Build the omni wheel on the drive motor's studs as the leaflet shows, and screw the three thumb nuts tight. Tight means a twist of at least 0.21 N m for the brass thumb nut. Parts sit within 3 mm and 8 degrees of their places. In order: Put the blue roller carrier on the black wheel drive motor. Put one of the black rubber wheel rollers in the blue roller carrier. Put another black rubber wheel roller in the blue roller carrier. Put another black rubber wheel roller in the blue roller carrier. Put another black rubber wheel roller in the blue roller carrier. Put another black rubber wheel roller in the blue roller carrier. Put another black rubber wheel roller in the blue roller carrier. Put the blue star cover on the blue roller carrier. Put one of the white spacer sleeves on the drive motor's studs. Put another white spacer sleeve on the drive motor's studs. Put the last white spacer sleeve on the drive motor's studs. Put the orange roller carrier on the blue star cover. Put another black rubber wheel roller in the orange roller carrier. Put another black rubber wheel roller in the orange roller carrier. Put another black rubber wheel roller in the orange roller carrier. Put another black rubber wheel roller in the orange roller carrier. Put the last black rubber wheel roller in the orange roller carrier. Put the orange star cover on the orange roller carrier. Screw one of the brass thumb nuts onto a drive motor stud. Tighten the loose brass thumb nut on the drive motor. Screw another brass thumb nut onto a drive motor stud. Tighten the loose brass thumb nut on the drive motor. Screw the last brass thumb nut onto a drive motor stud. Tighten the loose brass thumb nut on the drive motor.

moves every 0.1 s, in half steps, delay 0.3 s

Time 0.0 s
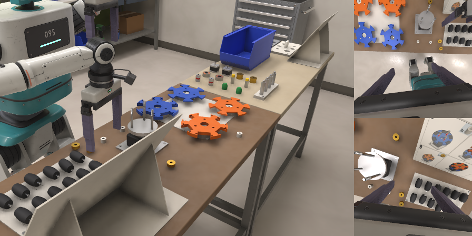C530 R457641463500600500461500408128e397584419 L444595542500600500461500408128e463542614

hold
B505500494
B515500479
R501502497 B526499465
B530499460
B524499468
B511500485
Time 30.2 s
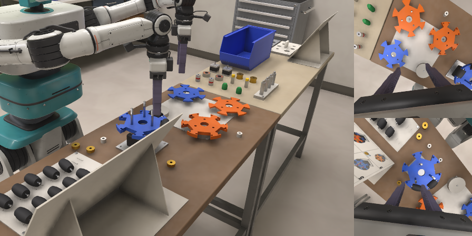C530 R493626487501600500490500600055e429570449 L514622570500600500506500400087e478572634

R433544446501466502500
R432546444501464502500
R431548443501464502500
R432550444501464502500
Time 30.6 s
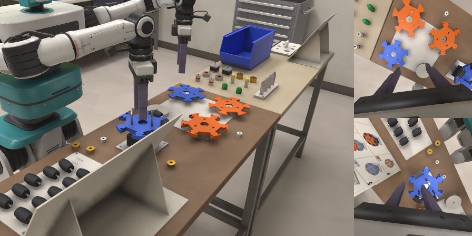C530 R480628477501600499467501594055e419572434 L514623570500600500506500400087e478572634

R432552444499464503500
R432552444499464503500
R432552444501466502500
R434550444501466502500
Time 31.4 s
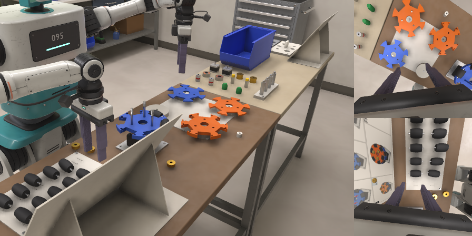C530 R450650451500600500422500563055e388585409 L514623570500600500506500400087e478572634

hold
hold
R500512500
R502524499e499500498
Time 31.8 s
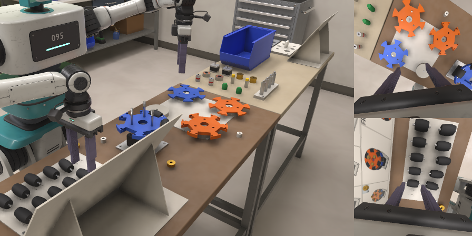C530 R444655447500600500416500554055e381588406 L514623570500600500506500400087e478572634

R502528499e500504500
R500524500
R498516501
R500506500
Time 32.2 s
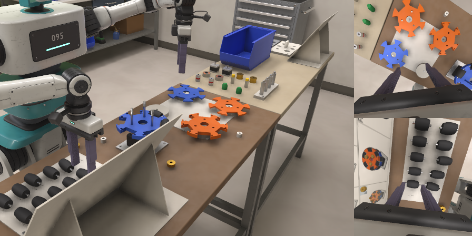C530 R444658447500600500416500555055e381588406 L514623570500600500506500400087e478572634

hold
R500500500500500500479
hold
hold
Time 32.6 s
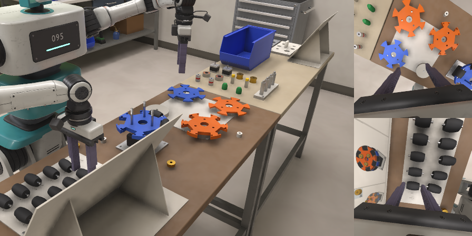C530 R445661447500600500416500555055e382589406 L514622570500600500506500400087e478572634

hold
hold
hold
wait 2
R502482506500498500500
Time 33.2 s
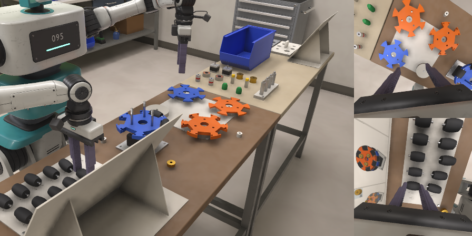C530 R445661447500600500416500555043e382589406 L514623570500600500506500400087e478572634

R507462517500492500500
R519444540500482500500
R528434560500472500500
R533430571500466500500
R534428573500466500500
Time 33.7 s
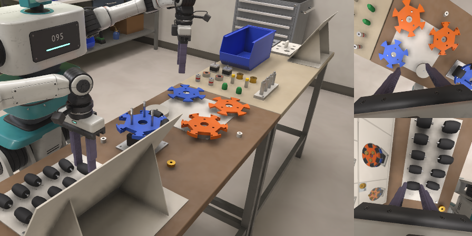C530 R446656450500600500414500551043e383588407 L514623570500600500506500400087e478572634

R534428573500466500500
R534430573500466500500
R535434574500466500500
R535438576502464499500e556460554
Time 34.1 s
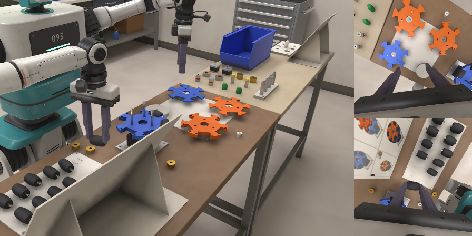C530 R453640465500600500404500527043e397581413 L514623570500600500506500400087e478572634

R534446579502464499500
R535456581500464500500
R537472580499464498500
R536486578501464497500
